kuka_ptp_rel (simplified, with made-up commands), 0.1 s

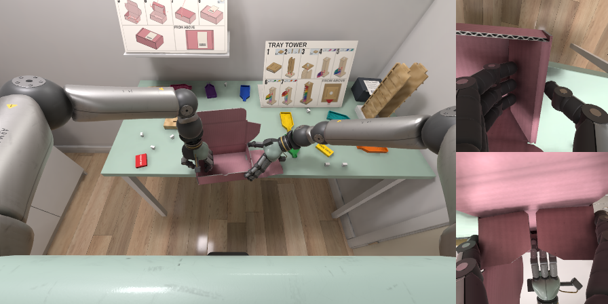R joints 79 38 -126 80 -5 37 -35, 536 -80 839, -6 81 -58, -100 -6 2, 126, tips 0 -72 146, 23 79 145, 0 83 142, -23 83 142. L joints 83 25 -108 93 -70 -7 75, 504 115 845, 0 1 -100, -12 99 1, 33, tips 0 23 144, 23 -26 146, 0 -27 146, -23 -27 146. Torso joints 789. Base. Head 0 56. Camera 127 -2 1503, 56 0 -83, 0 -100 0

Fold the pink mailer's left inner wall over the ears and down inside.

R: GRIP(123.4)
R: SET_index({index_x 0.0, index_y -1.0, index_z 0.5})
L: PTP_REL {A1 -0.37, A2 -0.07, A3 -0.16, A4 -0.42, A5 0.35, A6 -0.20, A7 -0.35}
L: GRIP(27.8)
L: SET_thumb({thumb_x 0.0, thumb_y -1.1, thumb_z 0.1})
L: SET_index({index_x 0.0, index_y 1.7, index_z 0.0})
L: SET_middle({middle_x 0.0, middle_y 1.6, middle_z 0.1})
SET_base({forward 0.0, left -0.1, turn_left -0.05})
